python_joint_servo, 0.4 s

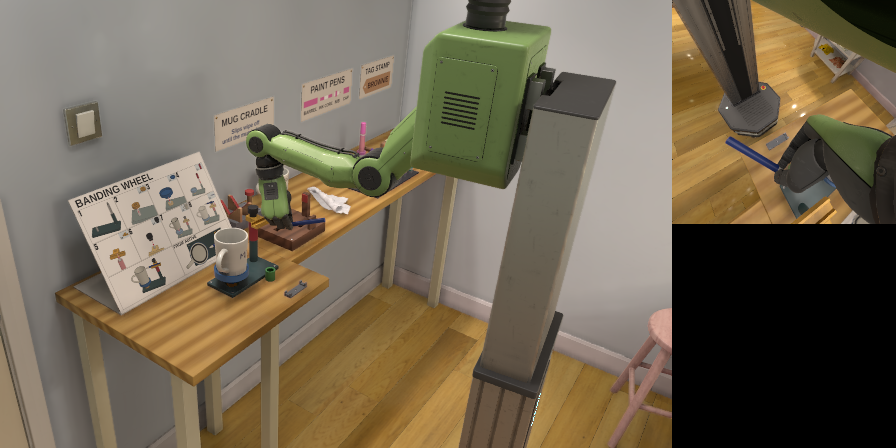R joints 30 -4 68 -112 -107, 497 -165 159, 0 -53 -85, -40 78 -49, 0, tips 15 37 124, 16 55 126, 7 45 63, -10 43 55. Torso joints 893. Base. Camera -200 1010 892, 38 -79 -47, -89 -46 5
arm.servo_j([0.532, -0.066, 1.186, -1.958, -1.869])
arm.gripper.move(0.000)
arm.move_thumb(0.015, 0.037, 0.124)
arm.move_index(0.016, 0.055, 0.126)
arm.move_middle(0.007, 0.045, 0.063)
arm.move_ring(-0.010, 0.043, 0.055)
torso.move(0.893)
base.move(0.000, 0.000, 0.000)

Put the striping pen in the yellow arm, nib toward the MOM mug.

arm.servo_j([0.644, -0.087, 1.009, -1.960, -2.141])
arm.move_thumb(0.016, 0.052, 0.118)
arm.move_index(0.019, 0.039, 0.119)
arm.move_ring(-0.010, 0.043, 0.056)
